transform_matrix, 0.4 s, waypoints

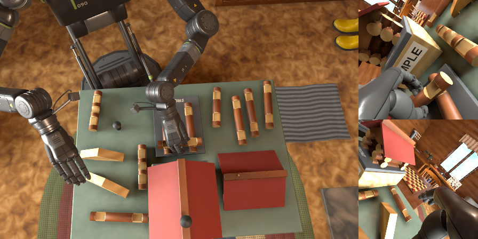R 575 -261 953, 34 -2 -94, 94 11 33, 96, tips 15 -12 123, 21 106 124, 4 106 125, -13 107 122, -28 104 102. L 621 58 816, 20 27 -94, -93 35 -10, 24, tips 15 -24 124, 24 -63 126, 6 -64 125, -10 -43 56, -22 -41 51. Base. Camera 890 -84 1850, -32 17 -93, 46 89 0
right matrix: -0.097 0.936 0.338 0.575 0.994 0.110 -0.020 -0.261 -0.056 0.334 -0.941 0.953; gripper: 0.096; thumb: 0.015 -0.012 0.123; index: 0.021 0.106 0.124; middle: 0.004 0.106 0.125; ring: -0.013 0.107 0.122; little: -0.028 0.104 0.102
left matrix: -0.301 -0.932 0.202 0.621 -0.897 0.348 0.272 0.058 -0.324 -0.099 -0.941 0.816; gripper: 0.024; thumb: 0.015 -0.024 0.124; index: 0.024 -0.063 0.126; middle: 0.006 -0.064 0.125; ring: -0.010 -0.043 0.056; little: -0.022 -0.041 0.051
base: 0.000 0.000 0.000

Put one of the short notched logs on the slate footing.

right matrix: -0.097 0.936 0.338 0.575 0.994 0.111 -0.020 -0.261 -0.056 0.334 -0.941 0.953
left matrix: -0.301 -0.932 0.201 0.621 -0.897 0.348 0.272 0.058 -0.324 -0.098 -0.941 0.815; gripper: 0.031; thumb: 0.015 -0.020 0.125; index: 0.024 -0.067 0.126; middle: 0.007 -0.068 0.126; little: -0.021 -0.041 0.052
base: 0.000 0.000 0.001
